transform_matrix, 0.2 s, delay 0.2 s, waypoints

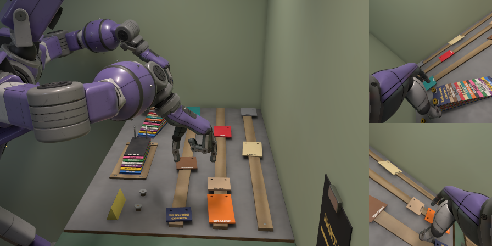R 512 -250 103, 2 0 -100, 97 -25 1, 49, tips 15 3 125, 15 90 126, 6 44 74, -10 40 66. L 507 308 122, 0 -1 -100, -96 27 0, 49, tips 15 -3 125, 15 -90 126, 6 -43 74, -10 -40 66. Base. Camera 286 -1202 558, 19 92 -35, 98 -21 0
right matrix: 0.245 0.969 0.015 0.512 0.969 -0.245 0.003 -0.250 0.007 0.014 -1.000 0.103; gripper: 0.049; thumb: 0.015 0.003 0.125; index: 0.015 0.090 0.126; middle: 0.006 0.044 0.074; ring: -0.010 0.040 0.066
left matrix: -0.272 -0.962 0.003 0.507 -0.962 0.272 -0.006 0.308 0.005 -0.005 -1.000 0.122; gripper: 0.049; thumb: 0.015 -0.003 0.125; index: 0.015 -0.090 0.126; middle: 0.006 -0.043 0.074; ring: -0.010 -0.040 0.066
base: 0.000 0.000 0.000

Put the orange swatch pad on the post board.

right matrix: 0.292 0.956 0.016 0.545 0.956 -0.293 0.004 -0.331 0.008 0.014 -1.000 0.062; thumb: 0.014 0.003 0.125; index: 0.015 0.091 0.126
left matrix: -0.272 -0.962 0.003 0.508 -0.962 0.272 -0.005 0.308 0.004 -0.004 -1.000 0.122; gripper: 0.050; index: 0.015 -0.091 0.126; middle: 0.006 -0.044 0.074; ring: -0.010 -0.040 0.065
